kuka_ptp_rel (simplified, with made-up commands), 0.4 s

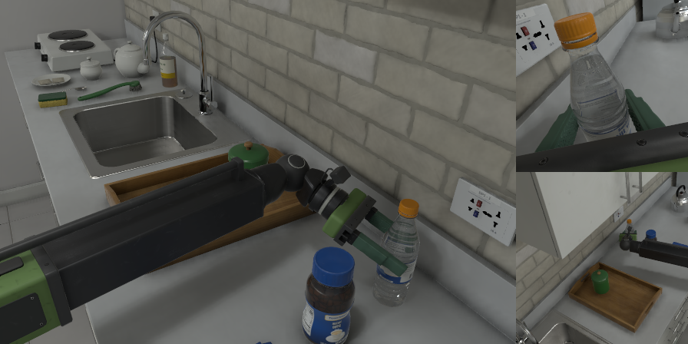R joints -54 328 112 75 84, 771 610 107, 88 -31 -35, -33 -94 0, 63. Torso joints 577. Camera 662 -37 636, -21 83 -51, 97 25 1

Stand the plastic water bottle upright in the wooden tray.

PTP_REL {A1 -0.06, A2 0.2, A3 -0.25, A4 0.01, A5 0.07}
GRIP(59.6)
SET_torso({t1 38.0})
